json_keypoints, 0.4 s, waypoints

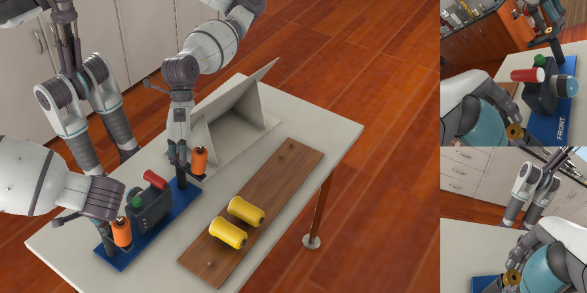R 479 -368 155, 0 0 -100, -84 55 0, 23, tips 21 36 153, 33 79 154, 9 79 154. L 478 -70 156, 0 -1 -100, -67 74 -1, 23, tips 22 -35 153, 34 -77 154, 9 -79 154. Base. Camera 1124 -718 1080, -43 57 -70, 80 60 0
{"right": {"points": [478.7, -368.4, 275.2, 497.2, -380.2, 155.3, 461.1, -356.6, 155.1], "thumb": [20.8, 35.6, 153.4], "index": [33.4, 79.1, 154.3], "middle": [9.2, 79.1, 154.2]}, "left": {"points": [478.3, -68.9, 276.4, 464.2, -53.8, 156.3, 492.7, -85.5, 156.5], "thumb": [21.6, -35.1, 152.6], "index": [33.6, -77.4, 154.3], "middle": [8.9, -78.8, 154.2]}, "base": [0.0, 0.0, 0.000]}

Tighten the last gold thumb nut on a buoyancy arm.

{"right": {"points": [479.0, -368.1, 275.2, 487.0, -376.7, 155.2, 471.5, -360.0, 155.2], "thumb": [25.1, 68.3, 141.6], "index": [31.5, 63.6, 149.7], "middle": [8.2, 65.2, 148.2]}, "left": {"points": [477.8, -68.4, 275.5, 472.4, -58.8, 155.5, 483.1, -79.0, 155.6], "thumb": [24.9, -72.0, 139.0], "index": [31.5, -61.8, 148.4], "middle": [8.2, -62.9, 146.5]}, "base": [-0.3, 0.0, -0.001]}
